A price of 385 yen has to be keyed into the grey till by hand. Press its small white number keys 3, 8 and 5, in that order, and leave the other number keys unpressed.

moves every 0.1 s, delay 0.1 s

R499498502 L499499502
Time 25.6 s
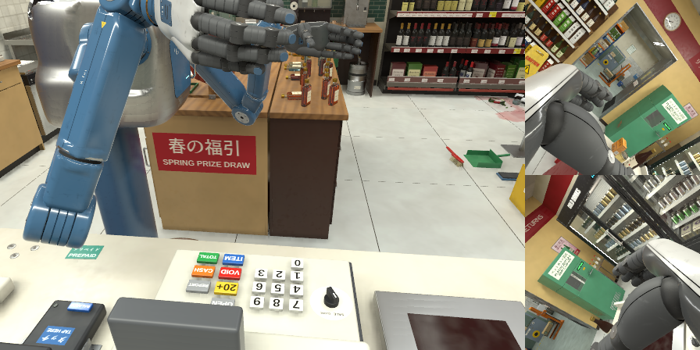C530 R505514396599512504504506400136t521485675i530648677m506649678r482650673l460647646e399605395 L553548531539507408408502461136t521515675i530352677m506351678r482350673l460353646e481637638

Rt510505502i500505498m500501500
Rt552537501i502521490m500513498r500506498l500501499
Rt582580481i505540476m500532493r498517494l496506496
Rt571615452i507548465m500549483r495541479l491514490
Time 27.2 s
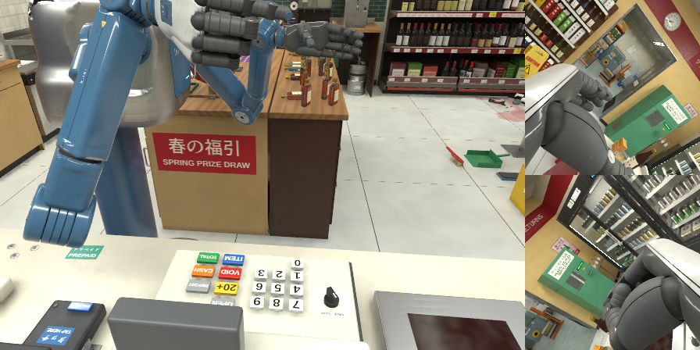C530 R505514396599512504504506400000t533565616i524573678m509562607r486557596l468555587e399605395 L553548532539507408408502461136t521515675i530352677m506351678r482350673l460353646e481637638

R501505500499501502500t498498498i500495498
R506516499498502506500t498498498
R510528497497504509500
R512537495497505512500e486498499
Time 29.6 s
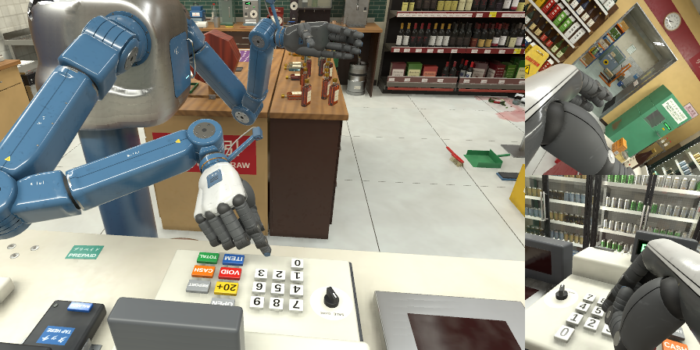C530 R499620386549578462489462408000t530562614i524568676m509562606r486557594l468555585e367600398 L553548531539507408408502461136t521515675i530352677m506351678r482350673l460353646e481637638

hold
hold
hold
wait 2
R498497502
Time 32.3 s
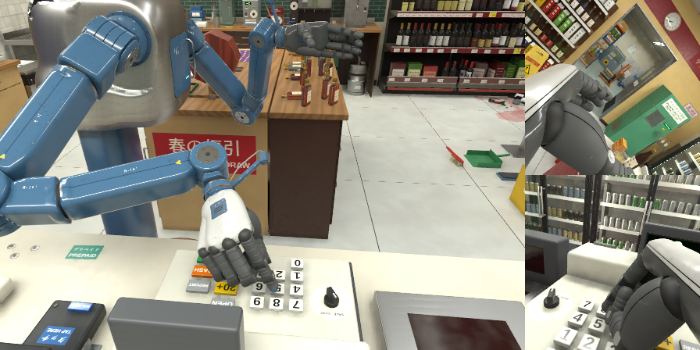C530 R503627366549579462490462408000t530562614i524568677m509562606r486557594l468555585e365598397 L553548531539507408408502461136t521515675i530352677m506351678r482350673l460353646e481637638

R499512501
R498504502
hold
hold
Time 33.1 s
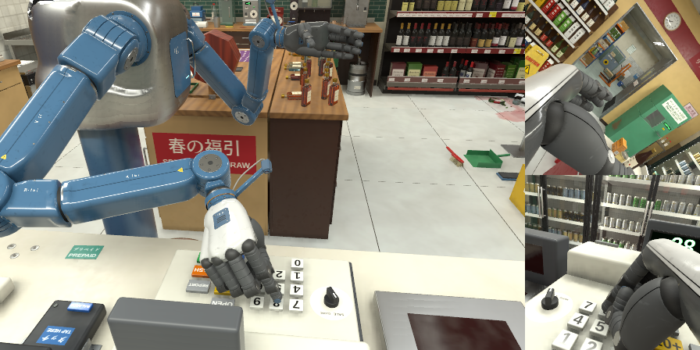C530 R504627367549578462490462408000t530562614i525567676m509562606r486557594l468555585e366598397 L553548531539507408408502461136t521515675i530352677m506351678r482350673l460353646e481637638

R502508523e510505500
R501515511e505506502
R500513503i500501501e501504502
Ri499503501
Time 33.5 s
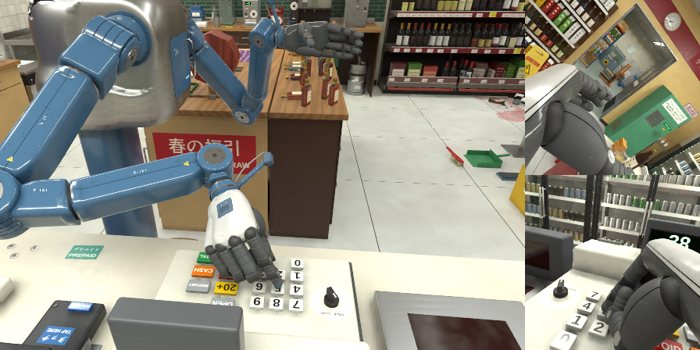C530 R505630375549578461489461408000t530562614i525567676m509562606r486557594l468555585e368600398 L553548532539507408408502461136t521515675i530352677m506351678r482350673l460353646e481637638

Ri500502501
Ri500501500
R499501499
R499492499i500499500
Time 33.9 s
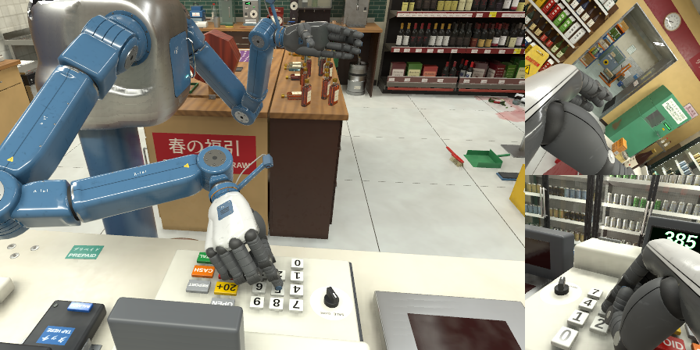C530 R504630375549578462490461408000t530562614i525568677m509562606r486557594l468555585e368600398 L553548532539507408408502461136t521515675i530352677m506351678r482350673l460353646e481637638

R498480500i499503501e502495496
R496467501i499503501e501491494
R493459503499500499500i499500500e500490494
R490454505498500498500i500498500e498492496
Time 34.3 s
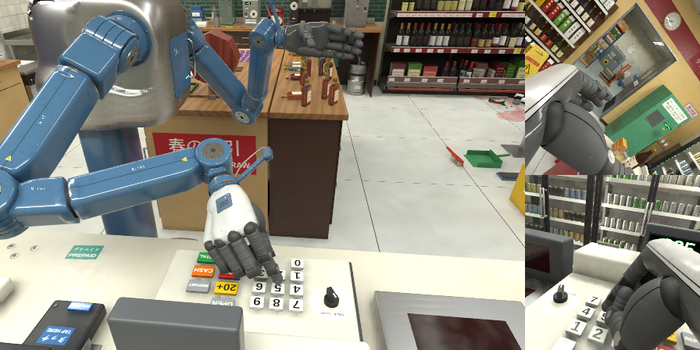C530 R504622374549579462490462408000t530562614i524570677m509562606r486557594l468555585e367597396 L553548531539507408408502461136t521515675i530352677m506351678r482350673l460353646e481637638

R488453506497500497500e496494498
R486455506497500497500i500499500e494496500
R485460506498500497500e494498501
R484466506498501497500e494500502
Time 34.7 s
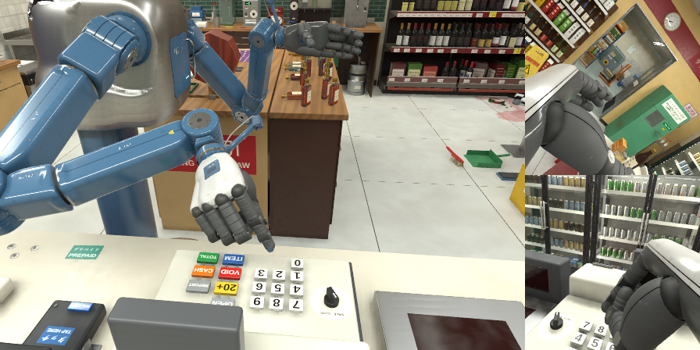C530 R499603376552575460489459409000t530562614i525567677m509562606r486557594l468555585e364596397 L553548532539507408408502461136t521515675i530352677m506351678r482350673l460353646e481637638

R485470506e495500501
R487476505498500499500e496500502
R489481504499500499500e497500501
R493488503e499500500
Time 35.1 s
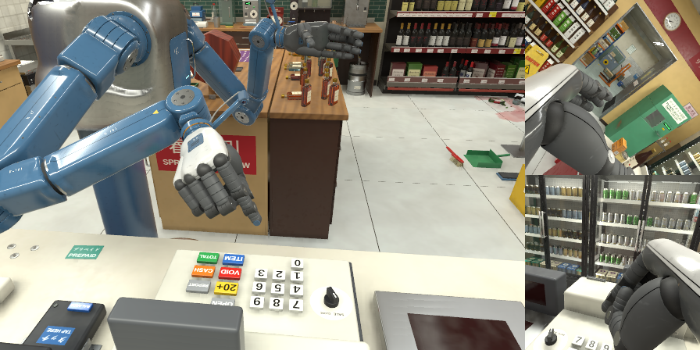C530 R493592378554573458488458410000t530562614i524568677m509562606r486557594l468555585e362596398 L553548531539507408408502462136t521515675i530352677m506351678r482350673l460353646e481637638

hold
hold
hold
R499499501499500500500i500501500
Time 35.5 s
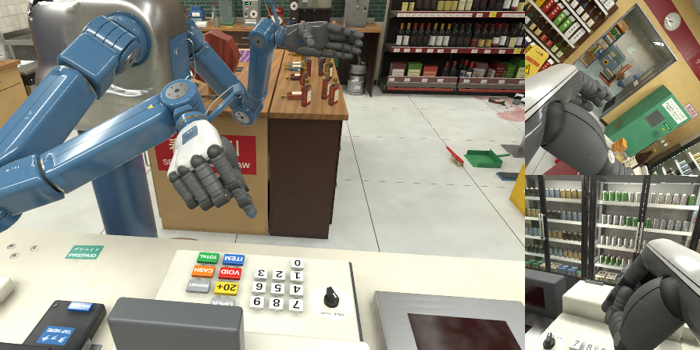C530 R493590378554573458487458410000t530562614i524568677m509562606r486557594l468555585e362596398 L553548531539507408408502461136t521515675i530352677m506351678r482350673l460353646e481637638

Rt499501511i499512504m500500506r500500502
Rt497491538i499532506m499504528r500497518l501497508
Rt494458559i500560504m497533559r498514554l501500537
Rt493426547i504559499m497566561r496566575l496535565
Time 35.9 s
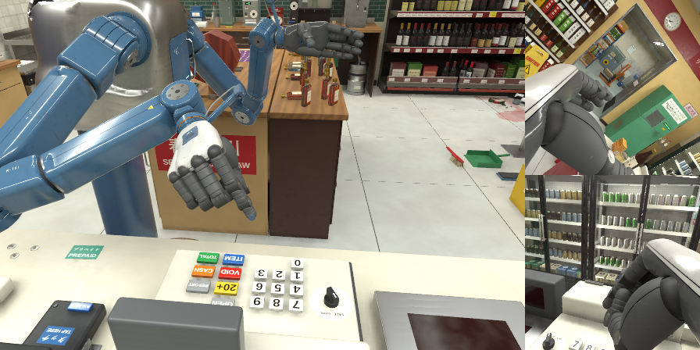C530 R492590378554573458487458410000t528560640i523590682m508563625r486554605l469553590e361596398 L553548531539507408408502461136t521515675i530352677m506351678r482350673l460353646e481637638

Rt495433522i506539497m498579540r496590557l490584554
Rt498463502i506523495r499566524l490583524
Rt499488498m500526501r500529500l497555494
Rt500496499i501508498r500514497l500520492
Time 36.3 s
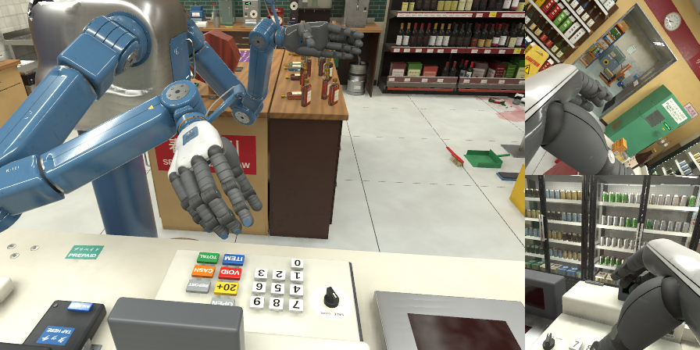C530 R493590378554573458487457410136t522487676i530644678m505644679r482638675l459634652e361596398 L553548531539507408408502461136t521515675i530352677m506351678r482350673l460353646e481637638

Rr500511498
Rl501504498
Rl500501499
hold
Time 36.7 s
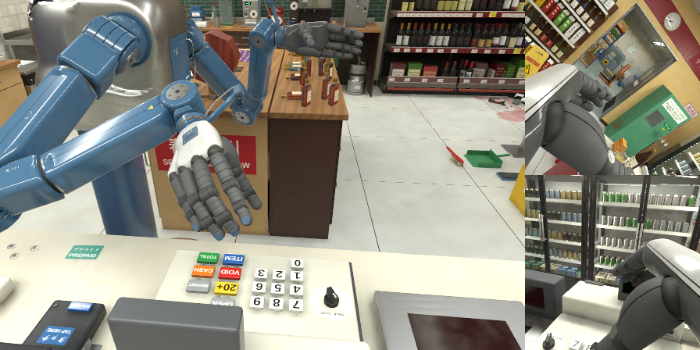C530 R493590378554573458487458410136t522484675i530647678m505649678r482650673l460647646e361596398 L553548531539507408408502461136t521515675i530352677m506351678r482350673l460353646e481637638

hold
Rl500500501
Rl500501500
hold
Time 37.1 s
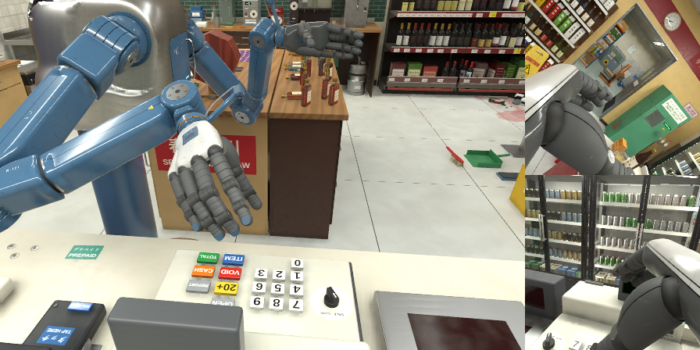C530 R492590378554573458487458410136t522484675i530646678m505649678r482650673l460647646e361596398 L553548531539507408408502461136t521515675i530352677m506351678r482350673l460353646e481637638

hold
hold
hold
hold
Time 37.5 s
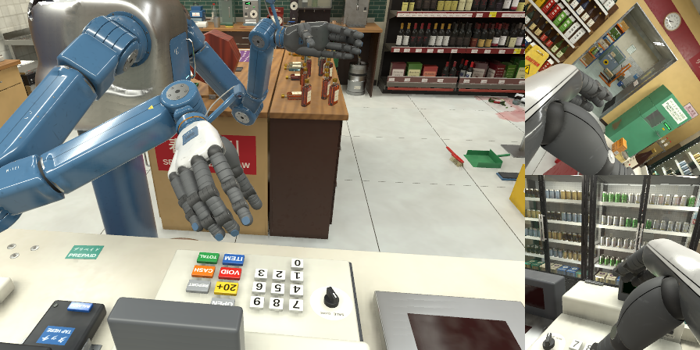C530 R493590378554573458487458410136t522484675i530646678m505649678r482650673l460647646e361596398 L553548531539507408408502461136t521515675i530352677m506351678r482350673l460353646e481637638

hold
hold
hold
hold
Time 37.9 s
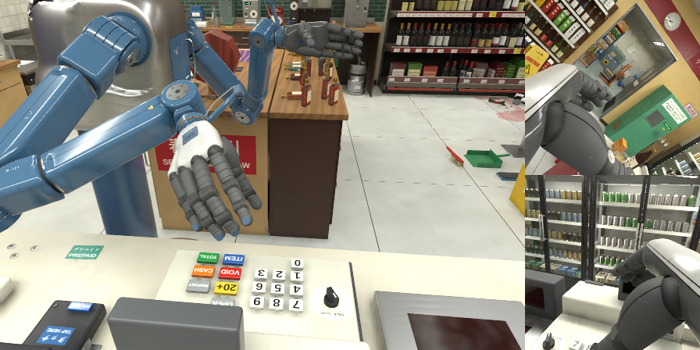C530 R493590378554573458487458410136t522484675i530646678m505649678r482650673l460647646e361596398 L553548531539507408408502461136t521515675i530352677m506351678r482350673l460353646e481637638

done
